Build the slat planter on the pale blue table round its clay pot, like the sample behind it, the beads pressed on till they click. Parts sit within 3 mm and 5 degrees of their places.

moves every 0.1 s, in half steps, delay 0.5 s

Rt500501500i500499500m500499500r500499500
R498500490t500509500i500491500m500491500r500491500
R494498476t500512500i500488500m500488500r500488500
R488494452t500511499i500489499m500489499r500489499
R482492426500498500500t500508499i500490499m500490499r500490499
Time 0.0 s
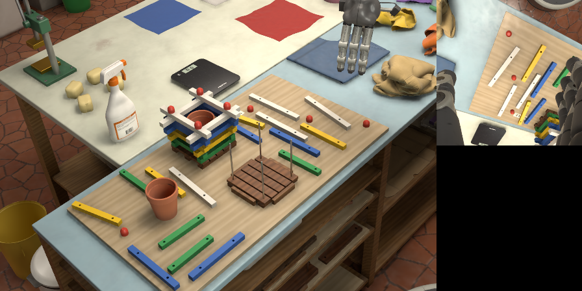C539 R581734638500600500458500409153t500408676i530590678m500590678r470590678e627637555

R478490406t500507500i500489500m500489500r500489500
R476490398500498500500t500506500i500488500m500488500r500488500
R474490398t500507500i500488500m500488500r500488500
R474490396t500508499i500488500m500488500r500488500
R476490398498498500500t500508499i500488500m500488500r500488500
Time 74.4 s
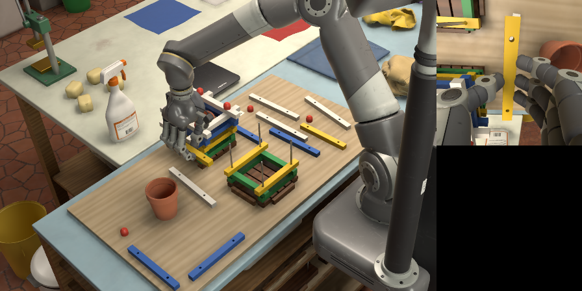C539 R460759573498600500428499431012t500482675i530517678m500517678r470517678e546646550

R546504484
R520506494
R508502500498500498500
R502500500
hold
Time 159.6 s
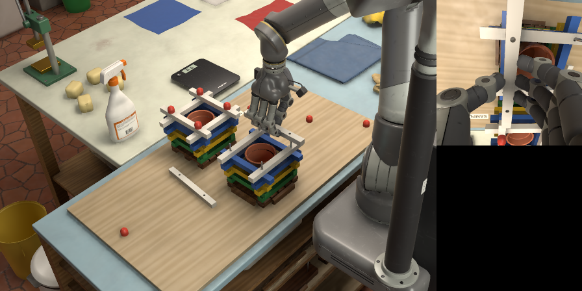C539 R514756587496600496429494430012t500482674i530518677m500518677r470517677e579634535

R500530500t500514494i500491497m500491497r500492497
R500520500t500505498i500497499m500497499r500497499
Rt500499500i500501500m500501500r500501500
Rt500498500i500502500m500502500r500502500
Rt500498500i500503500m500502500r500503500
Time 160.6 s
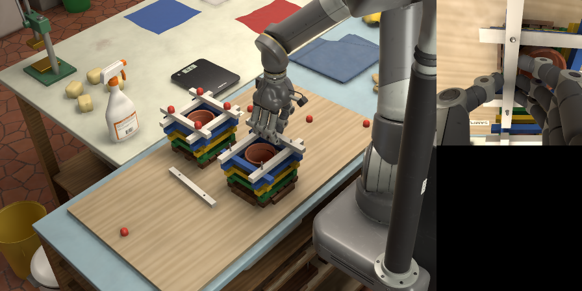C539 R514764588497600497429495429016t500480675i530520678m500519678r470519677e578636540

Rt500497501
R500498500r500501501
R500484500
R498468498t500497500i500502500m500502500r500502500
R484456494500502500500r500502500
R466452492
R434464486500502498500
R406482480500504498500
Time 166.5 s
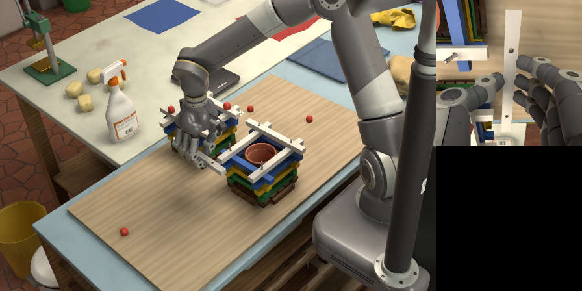C539 R466760569496600498426496433012t500482675i530517677m500517678r470517678e553644551

R552514482
R528520490
R514514498
hold
hold
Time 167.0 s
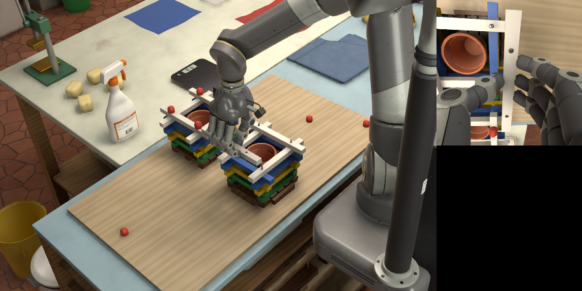C539 R489752562495600496428493430012t500482675i530517677m500517678r470517678e568632528

hold
R504500510
R508502516502500498500
R508504514
R506504510
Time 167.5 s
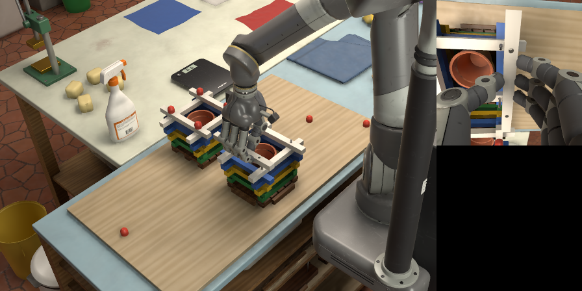C539 R493755561495600495428494430012t500482675i530517677m500517678r470517678e569631526

R504506506
R500510502
R500516500
R500520500
R500526500
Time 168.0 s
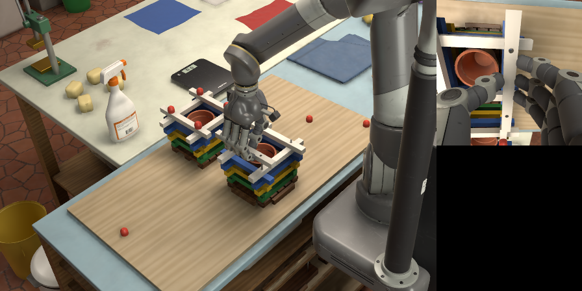C539 R495756564496600496428495430012t500482675i530517677m500517678r470517678e569631528

R500530498t500517493i500490497m500491497r500490497
R500520500t500506498i500497499m500497499r500497499
Rt500499500i500501500m500501500r500501500
Rt500498500i500502500m500502500r500502500
Rt500497500i500503500m500503500r500503500
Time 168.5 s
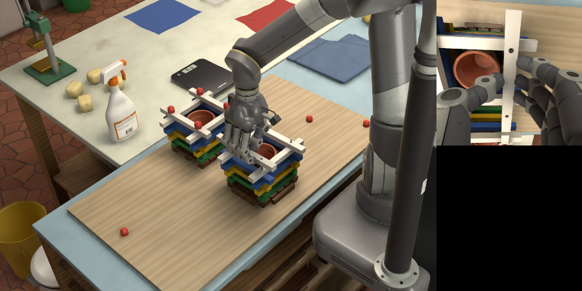C539 R495760564496600496428495430012t500482675i530517677m500517678r470517678e569632531

Ri500503500m500503500r500503500
Rt500498500
Rt500498500i500502500m500502500r500502500
Rt500498500r500502500
Rm500501500
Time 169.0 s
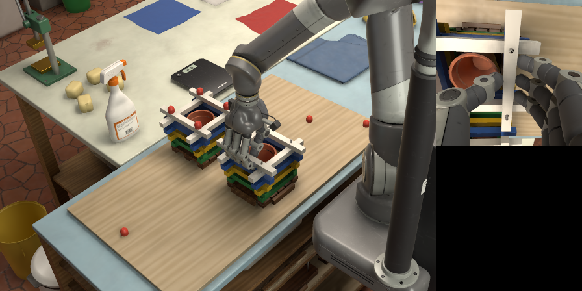C539 R495763564496600496428495430018t500479675i530520678m500519678r470519678e568634534

Ri500501500m500501500
Rt500499500
hold
R500496500
R500482500
R498468498t500495500i500504500m500504500r500504500
R484464492
R464468488502500498500
R434486482e480516540
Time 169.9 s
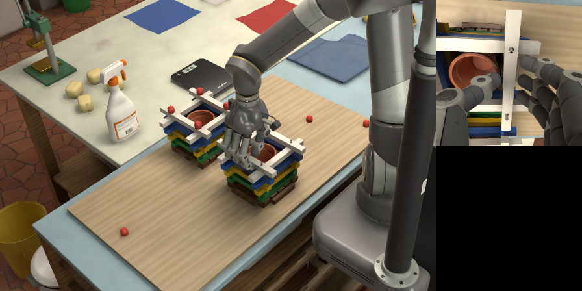C539 R495763564496600496428495430024t500475675i530523678m500523678r470523678e568634534

R412506476
R404520474500498500500
R400526468
R398530466502498500500
R396534470
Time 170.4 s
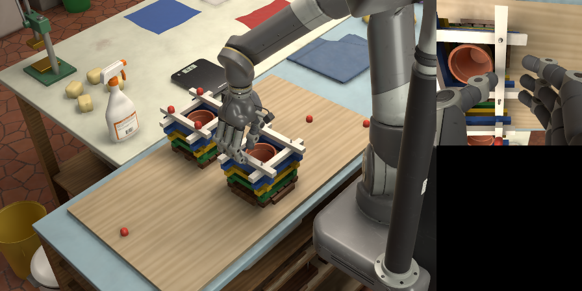C539 R486755561497600497428496430033t500471676i530527678m500527678r470527678e566633533

R392538470502500500500
R392540468
R394542466502498500500
R396544468
R394546470502498502500e408570500
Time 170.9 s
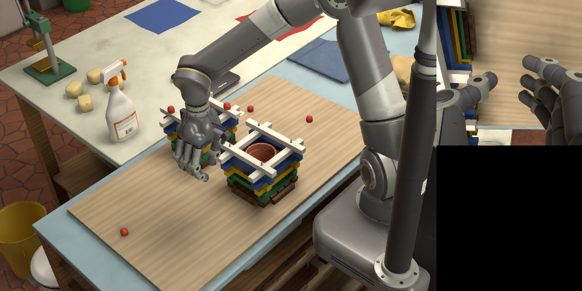C539 R458763553499600498429497429033t500470676i530527678m500527678r470527678e545645548

R396548470e410574492
R400550472502500502500e414574480
R404550472e418576474
R422546478502498502500
R450536488
